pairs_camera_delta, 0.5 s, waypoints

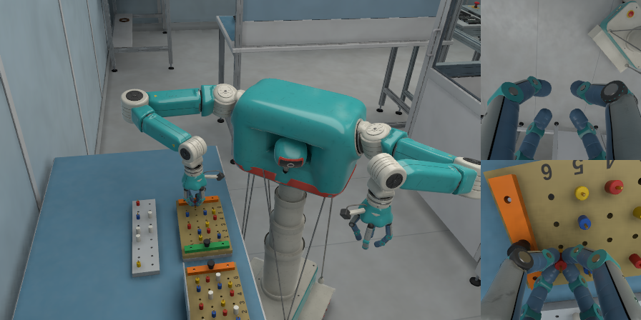R -155 142 1522, -2 82 57, -69 40 -61, 8, tips 0 -11 123, 11 0 123, 0 10 124, -11 0 124. L 330 205 1146, -4 83 56, -89 -28 36, 32, tips 0 22 123, 22 0 123, 0 -23 124, -23 0 123. Base. Camera 1045, 4 -83 -56

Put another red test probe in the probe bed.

R: position x=-1 y=+14 z=+10 rotation rx=+0.0 ry=+0.0 rz=+0.0 grip=-8 thumb thumb_x=+0 thumb_y=+5 thumb_z=-2 index index_x=-5 index_y=+0 index_z=-3 middle middle_x=+0 middle_y=-7 middle_z=-3 ring ring_x=+7 ring_y=+0 ring_z=-3 | L: position x=+0 y=+0 z=+0 grip=+1 thumb thumb_x=+0 thumb_y=+0 thumb_z=+0 index index_x=+0 index_y=+0 index_z=+0 middle middle_x=+0 middle_y=+0 middle_z=+0 ring ring_x=+0 ring_y=+0 ring_z=+0 | base forward=+0 left=+0 turn_left=+0.0
